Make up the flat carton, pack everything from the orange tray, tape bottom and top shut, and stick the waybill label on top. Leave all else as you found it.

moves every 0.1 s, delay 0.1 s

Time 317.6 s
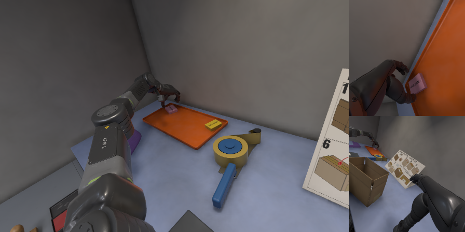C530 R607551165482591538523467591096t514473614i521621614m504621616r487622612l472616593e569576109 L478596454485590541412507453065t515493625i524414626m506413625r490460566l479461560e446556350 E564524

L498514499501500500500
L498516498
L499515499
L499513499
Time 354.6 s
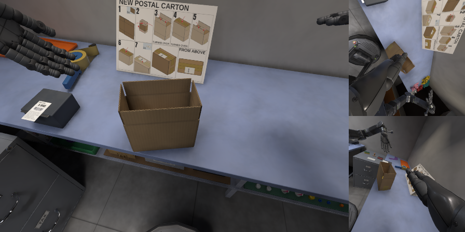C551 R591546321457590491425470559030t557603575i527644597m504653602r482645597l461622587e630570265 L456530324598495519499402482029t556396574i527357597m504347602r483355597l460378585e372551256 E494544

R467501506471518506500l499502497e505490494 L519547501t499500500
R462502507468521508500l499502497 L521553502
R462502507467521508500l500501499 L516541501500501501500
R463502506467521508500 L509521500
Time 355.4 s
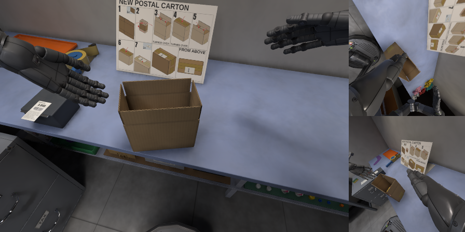C551 R561547326424550458472533590029t555604574i527644597m504653602r482645597l460623585e629567269 L464549325598496518499402482029t555396574i527357597m505346602r483355597l460378585e371558255 E494544

R463503504467521508500l500499501
R463503503467521508500
R463503502467521508500
R463503502467521508500
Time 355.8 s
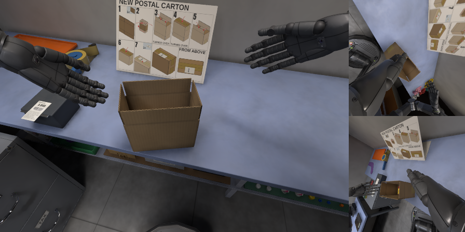C551 R547548327410526464488565575029t555604574i527644597m504653602r482645597l460623585e627568272 L463549325598496518499402482029t555396574i527357597m505346602r483355597l460378585e372558255 E494544

R463503502467521508500
R462503501467521508500
R462502501467521508500
R462501501467521507500
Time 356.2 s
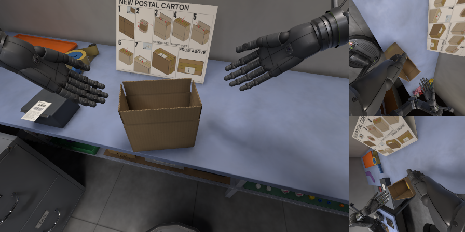C551 R531549329401503485497592540029t555604574i527644597m504653602r482645597l460623585e623569277 L464549325598496518499402482029t555396574i527357597m505346602r483355597l460378585e372558255 E494544

R471501500474517506500
R485500499486509503500
hold
hold
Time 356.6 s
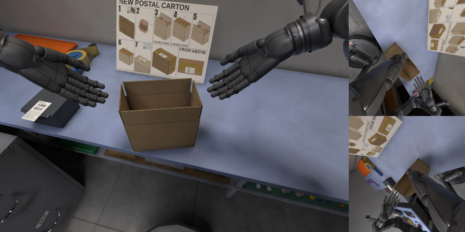C551 R524549330400496501496598518029t555604574i527644597m504653602r482645597l460623585e621569281 L464549325598496518499402482029t555396574i527357597m505346602r483355597l460378585e372558255 E494544

hold
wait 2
R500499498
L501499500
R500498498
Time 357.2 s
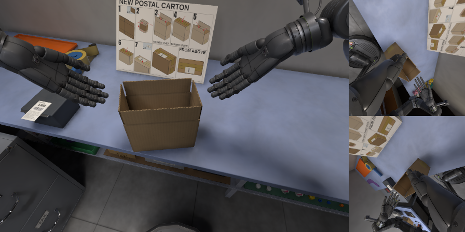C551 R524549330400496500496598518029t555604574i527644597m504653602r482645597l460623585e621569281 L464549325598496518499402482029t555396574i527357597m505346602r483355597l460378585e372558255 E494544

hold
hold
hold
R491504498500501505500 L509503499501499495500
R481508497500501509500 L519507499502499491500
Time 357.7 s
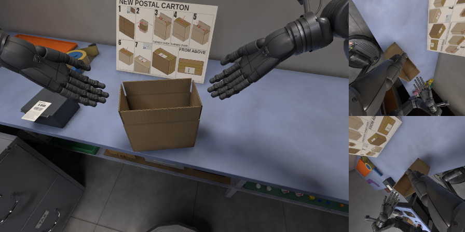C551 R523549330400495501496598518029t555604574i527644597m504653602r482645597l460623585e621569281 L464549325598495519499402482029t555396574i527357597m505346602r483355597l460378585e372558255 E494544

R475509497499500508500 L525508500501500492500
R474507497 L526506501
R475509497500500500500 L526509501500500500500
R476513497501500497500 L525513501500500502500
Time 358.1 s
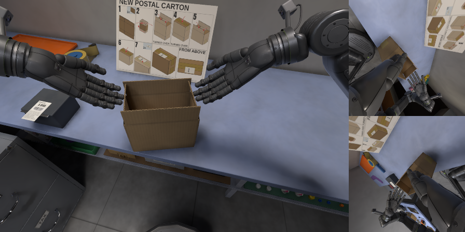C551 R514552329401487501488598517029t555604574i527644597m504653602r482645597l460623585e617574284 L473552326597487519491402480030t555396574i527357597m506346601r483355597l460378585e374561259 E494544

R477515497501500493500m501500501 L524516501499500507500
R477515497501500488500 L523516502498500512500m498502502
R478516497501500484500 L523515501498500516500m497502502
R479517497502500482500 L521516501498500518500m497501501e518482527
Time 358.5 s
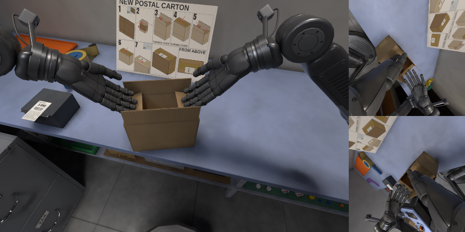C551 R504560328400503501504598519029t555604574i527644597m505653603r482645597l461623585e610571291 L484559327598503519507402482029t555396574i527357597m505348603r483355597l460378585e380559268 E494544

R483519498502501482500m500501498 L517518501498500518500m498500500
R487520498502501483500 L512520500498500518500
R494523498501501483500m500503495l499500499 L506523500498499517500t499500500
R499526499500500483500t497501501m500503496 L501526500497499516500t499499500
